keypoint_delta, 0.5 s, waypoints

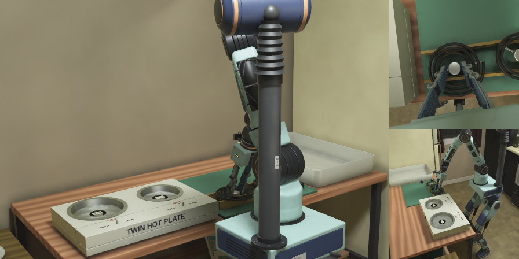R 128 678 1856, -23 93 27, 76 0 65, 39. Base. Camera 741, -1 24 97, 100 3 0

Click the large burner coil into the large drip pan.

R500500500509501508492501493
